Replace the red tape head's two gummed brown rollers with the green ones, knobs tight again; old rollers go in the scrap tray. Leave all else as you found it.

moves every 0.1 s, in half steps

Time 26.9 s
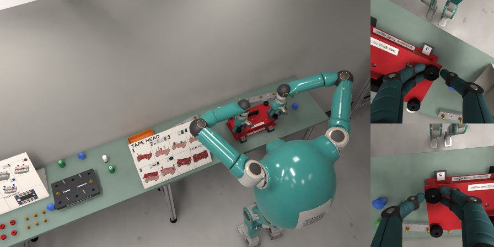C557 R622919536500600500407500464028t500477645i512522646m488522646e694841536 L565920511500600500430500429027t500524646i512479647m488479647e506846469

Rt500505500i500496500m500496500 Lt500495500i500505500m500501500
Rt500503499i500498499m500498499 Lt500495500i500501500
Rt500520491i500485494m500484494 Lt500484494i500512496m500513496
Rt500535480i500472488m500472488 Lt500468483i500525489m500527489
Rt500541472i500466483m500466483 Lt500459472i500535481m500536481
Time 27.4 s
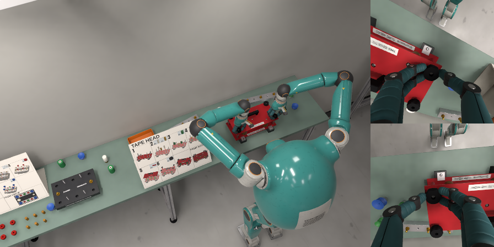C557 R622920536500600500407500464022t500481644i512519645m488520646e694841536 L565920511500600500430500429022t500520645i512481646m488480647e506846469

R500498500500492500500t500540473i500468484 L500500500500492500500
R499498502502452501500t500540474i500468484m500466483 L502500501500452500500t500460473i500535482m500536482e504492502
R497498501502408501500t500537477i500470486m500468485 L502498501503408499500
R497498501500386500500t500533482i500474489m500472488 L502498501503386499500m500536481e506484500
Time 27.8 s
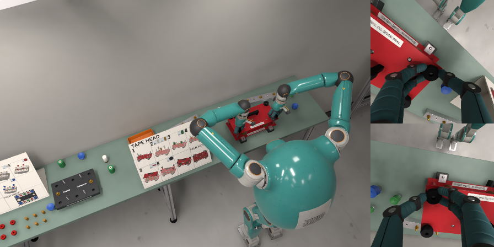C557 R622920536500600500424500435021t500481644i512518645m488520646e695842536 L565920511500600500458500409020t500519645i512482646m488481646e506845469

R497498501501380498500t500534480i500473488m500471487 L502498501501380498500
R496498500501380498500t500538476i500470485m500468484e497504503 L502498501501380498500
R496498498500380500500t500539474i500468484m500466483 L502498501503380499500
R496498498502380501500 L502498501503380499500e508482501
